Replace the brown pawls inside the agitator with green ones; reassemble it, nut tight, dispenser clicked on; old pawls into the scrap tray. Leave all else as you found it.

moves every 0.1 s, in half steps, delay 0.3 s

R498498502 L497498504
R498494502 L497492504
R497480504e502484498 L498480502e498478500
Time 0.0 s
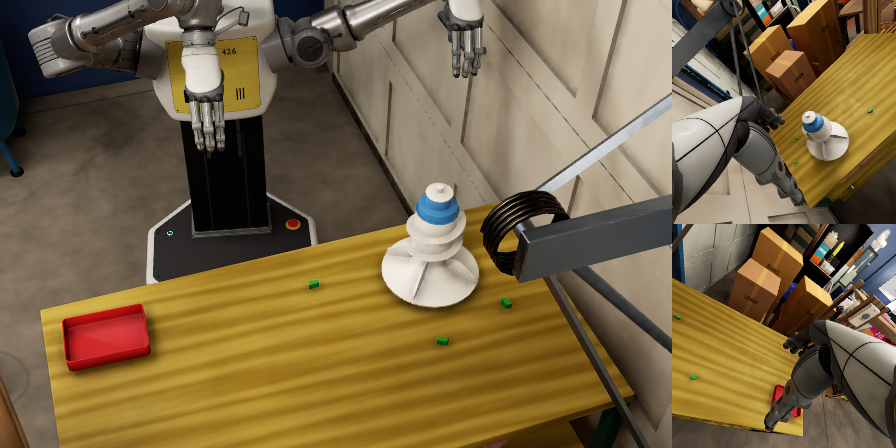C545 R445774588500600500511500401103t509490633i525612635m507613635r489613631e366761632 L564772643500600500489500599104t509510633i525388635m507387635r489387631e573778735

R495462503e502466498 L498462502e500462500
R495448503e502452500 L497448504e498448500
R495442503e508452502 L495442503e491440502
R497446504e508454502 L495446503e493444503
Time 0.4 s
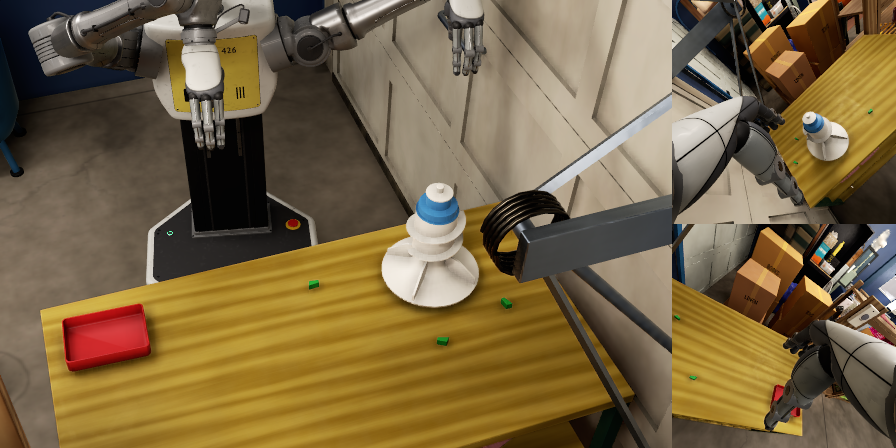C545 R445772588500600500511500401103t509490633i525612635m507613635r489613631e366760633 L564769643500600500489500599104t509510633i525388635m507387635r489387631e573776735

R498454502e504458499 L497452504e498452502
R498460502e502460498 L498458502e502458498
R498468502e499464496 L498466502e507468497
R498482502e499478496 Le507484497
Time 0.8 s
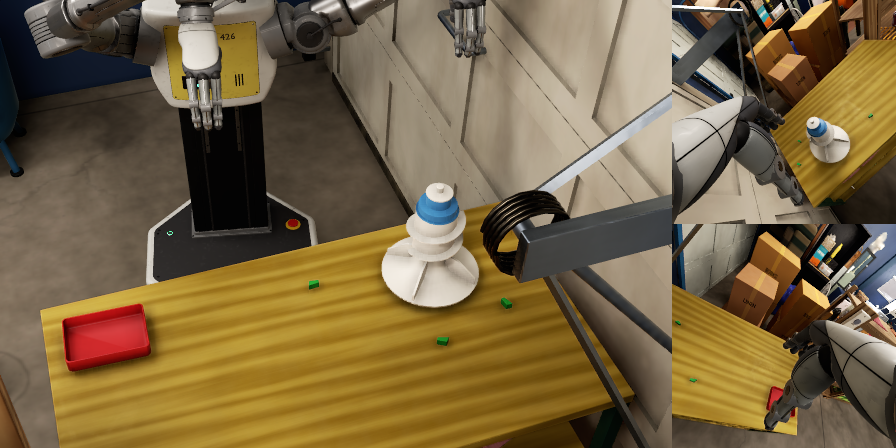C545 R445760589500600500511500401103t509490633i525612635m507613635r489613631e366747633 L564757644500600500489500599104t509510633i525388635m507387635r489387631e572763735

hold
hold
hold
hold
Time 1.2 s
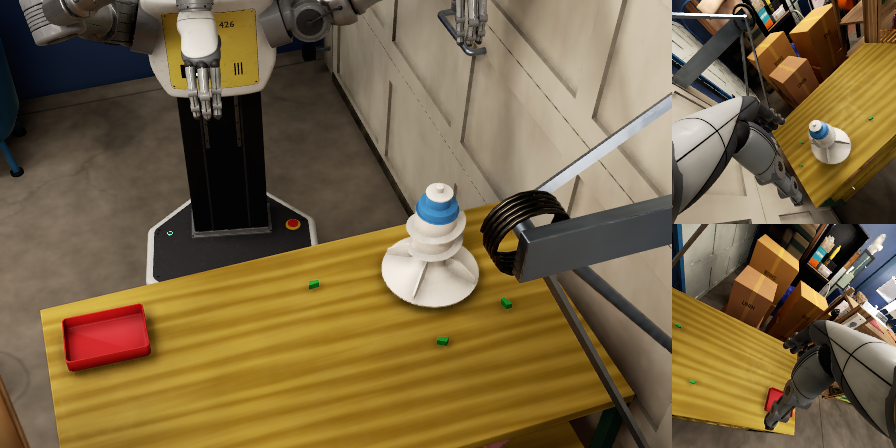C545 R445756588500600500511500401103t509490633i525612635m507613635r489613631e365742632 L564753643500600500489500599104t509510633i525388635m507387635r489387631e573760735

hold
B504495504
B513486512
B524476523
R489502494 B533467531
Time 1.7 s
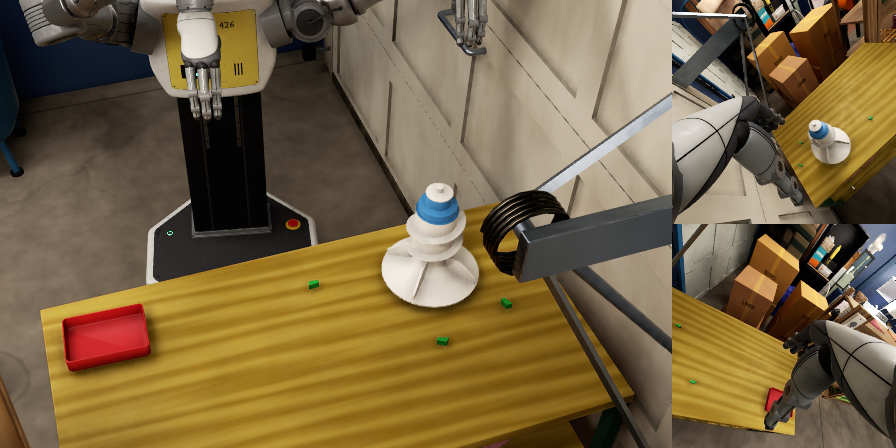C545 R445756588500600500511500401103t509490633i525612635m507613635r489613631e365742632 L564753643500600500489500599104t509510633i525388635m507387635r489387631e573759735

B539460537
B543456540
B545455542
B544456541
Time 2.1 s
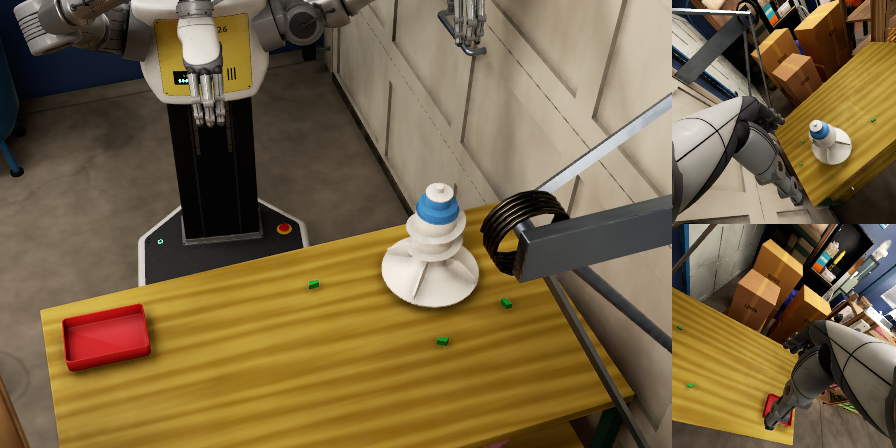C545 R446755581500600500516500401103t509490633i525612635m507613635r489613631e364742620 L562753643500600500484500599104t509510633i525388635m507387635r489387631e565758734

B540461537
B533467531
B524475523
B514485514
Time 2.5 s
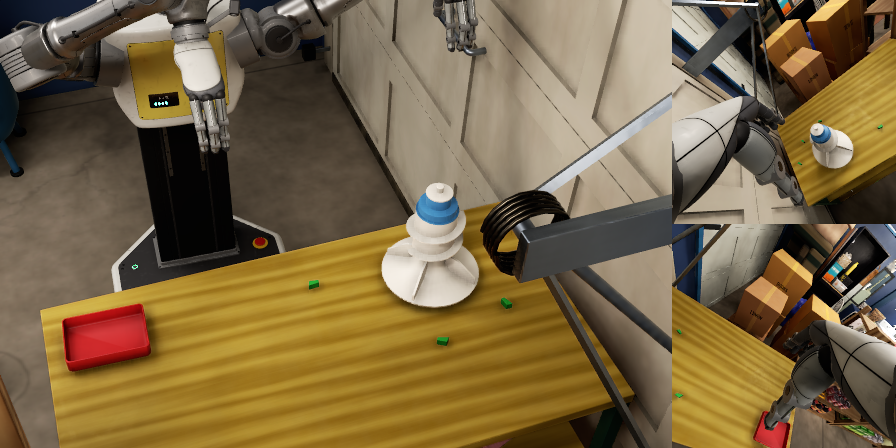C545 R449756562500600500529500404103t509490633i525612635m507613635r489613631e363742588 L556753638500600500471500596104t509510633i525388635m507387635r489387631e546760729

hold
hold
hold
hold
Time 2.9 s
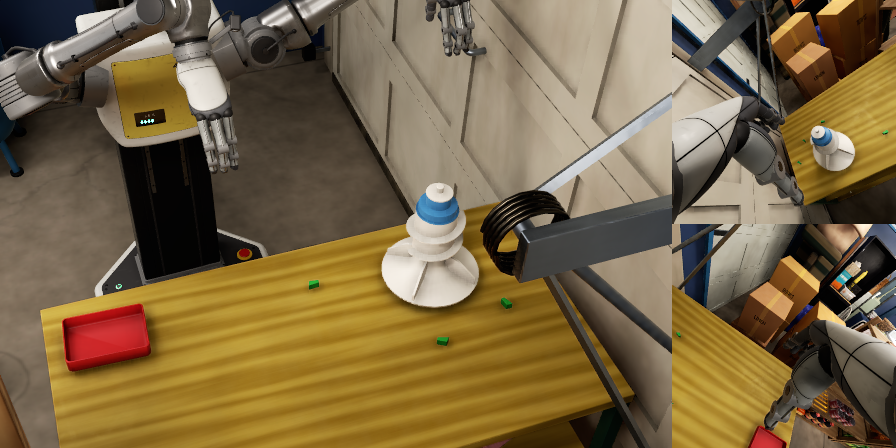C545 R451756553500600500535500406103t509490633i525612635m507613635r489613631e364742577 L553753635500600500466500594104t509510633i525388635m507387635r489387631e541760727

hold
hold
hold
hold
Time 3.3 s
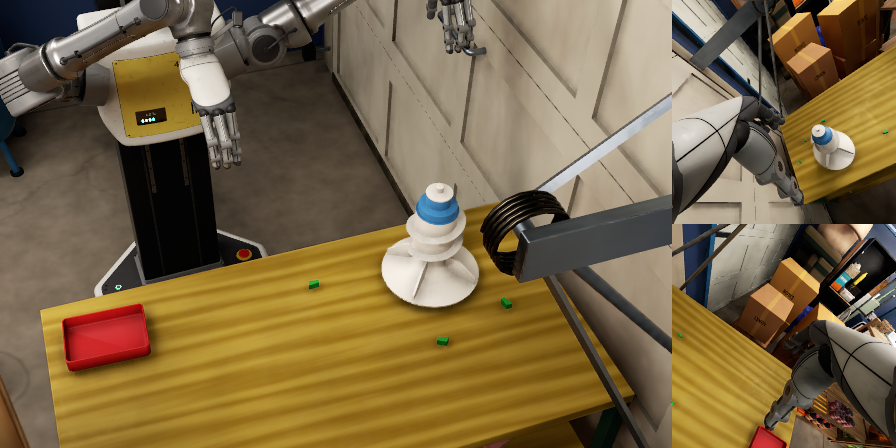C545 R452755554500600500534500406103t509490633i525612635m507613635r489613631e364742577 L554753637500600500466500594104t509510633i525388635m507387635r489387631e540759727

hold
hold
hold
L496500499
